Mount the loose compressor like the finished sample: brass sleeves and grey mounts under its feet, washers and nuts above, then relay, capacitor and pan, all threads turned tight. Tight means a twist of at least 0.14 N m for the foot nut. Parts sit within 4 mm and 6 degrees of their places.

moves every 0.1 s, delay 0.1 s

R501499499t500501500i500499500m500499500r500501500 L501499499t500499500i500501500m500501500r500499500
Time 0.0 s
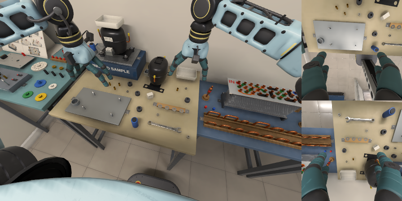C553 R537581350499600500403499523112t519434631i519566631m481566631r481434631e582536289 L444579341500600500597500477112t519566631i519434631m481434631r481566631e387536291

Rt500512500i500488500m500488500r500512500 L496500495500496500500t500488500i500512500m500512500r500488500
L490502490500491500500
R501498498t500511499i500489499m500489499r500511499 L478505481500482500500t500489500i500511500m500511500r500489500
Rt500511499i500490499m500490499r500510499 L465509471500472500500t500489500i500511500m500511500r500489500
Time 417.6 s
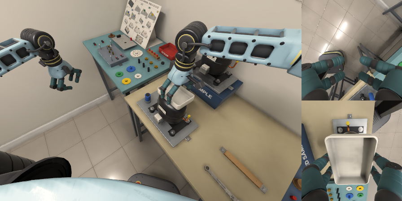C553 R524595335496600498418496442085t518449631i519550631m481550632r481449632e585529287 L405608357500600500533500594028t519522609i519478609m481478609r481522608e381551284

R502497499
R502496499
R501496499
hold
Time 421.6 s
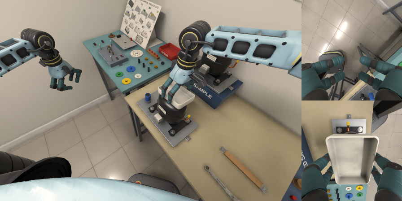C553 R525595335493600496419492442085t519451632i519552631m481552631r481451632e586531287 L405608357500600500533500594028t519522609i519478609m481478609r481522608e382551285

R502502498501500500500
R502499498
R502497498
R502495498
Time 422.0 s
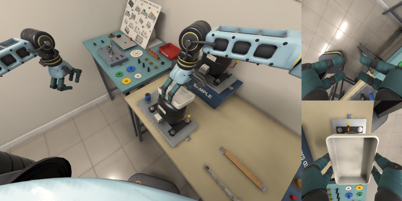C553 R525595335493600497419493442085t519451632i519552631m481552631r481451632e587531287 L405608357500600500533500594028t519522609i519478609m481478609r481522608e381551285

hold
hold
hold
hold
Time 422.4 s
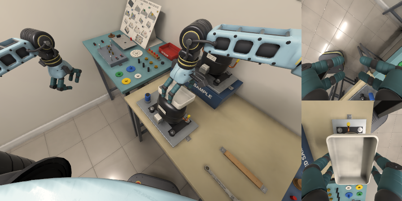C553 R525594335493600497419492442085t519451632i519552631m481552631r481451632e587530286 L405608357500600500533500594028t519522609i519478609m481478609r481522608e381551284

hold
R502499501500501506500
R503499502499501511500
R504499502499501514500
R503500501499500512500
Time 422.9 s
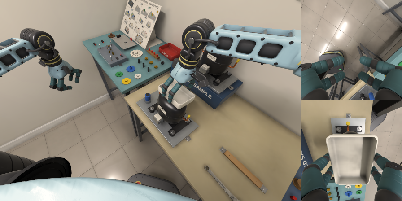C553 R526594335488599497419489442085t519450632i519551631m481551631r481450632e589531285 L405608357500600500533500594028t519522609i519478609m481478609r481522608e381551284

R502500500500500508500
hold
hold
R500500498500500501500
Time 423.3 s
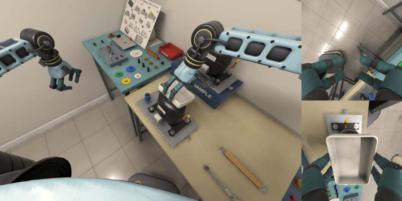C553 R526594336478597496421480443085t519450632i519551631m481551631r481450632e592534284 L405608357500600500533500594028t519522609i519478609m481478609r481522608e381551284

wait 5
R500500498
hold
hold
R501501498
R501502497
R501503497
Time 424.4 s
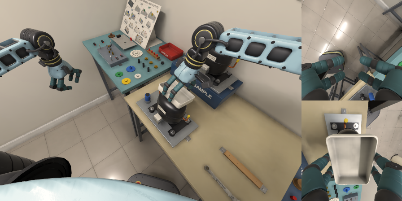C553 R526594335477597496421479443085t519450632i519551631m481551631r481450632e592534284 L405608357500600500533500594028t519522609i519478609m481478609r481522608e381551284

R502504498
R503504498
R505504498
R506504497
hold
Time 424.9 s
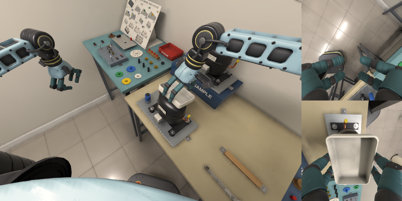C553 R526594335477597496421479443085t519450632i519551631m481551631r481450632e593534284 L405608357500600500533500594028t519522609i519478609m481478609r481522608e381551284

R504505498500500498500i500482501m500482501r500513500
R502506499500500495500
R501507499500500493500
R500507499500500492500
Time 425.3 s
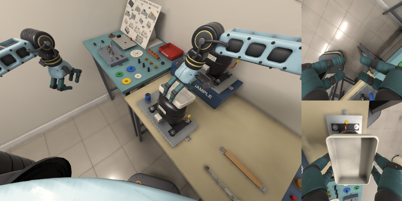C553 R526594335480598496420481443085t518451632i519552631m481552631r481450632e593534284 L405608357500600500533500594028t519522609i519478609m481478609r481522608e381551285

R501507499500500494500
hold
hold
hold
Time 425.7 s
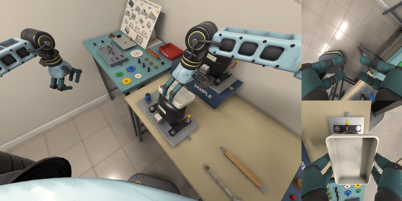C553 R526595335486599496419486442085t518451632i519552631m481552631r481451632e590532286 L405608357500600500533500594028t519522609i519478609m481478609r481522608e382551285

R502503499500500499500
R502500499
R502498499
R502496499
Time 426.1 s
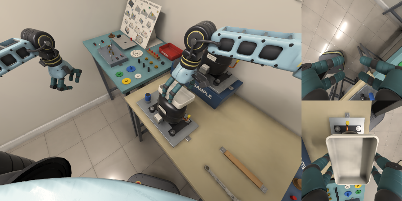C553 R526595335487599496419487442085t518451632i519552631m481552631r481450632e589532286 L405608357500600500533500594028t519522609i519478609m481478609r481522608e382551285

hold
hold
hold
hold
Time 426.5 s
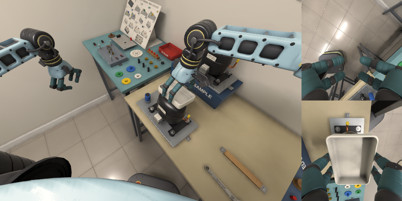C553 R526594335487599495420487442085t519450632i519552631m481552631r481450632e589532285 L405608357500600500533500594028t519522609i519478609m481478609r481522608e381551284

hold
R502498500500500498500
R502498501499500497500
R502498501499500494500
R502499500500500493500
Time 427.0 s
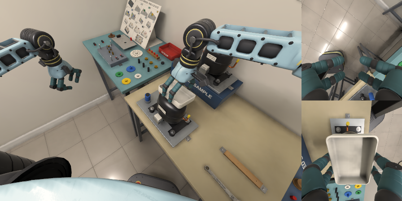C553 R526594335489599495419488442085t519450632i519552631m481552631r481450632e588532286 L405608357500600500533500594028t519522609i519478609m481478609r481522608e381551284

hold
R502500499
hold
R501499498500500499500
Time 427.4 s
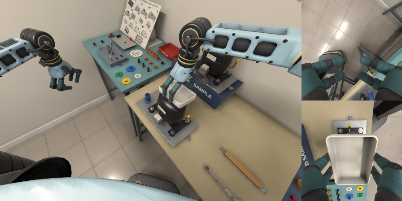C553 R526594335494600495419492442085t519450632i519551631m481551632r481450631e585530286 L405608357500600500533500594028t519522609i519478609m481478609r481522608e381551284

hold
hold
R500501499
R500502498
R499503498
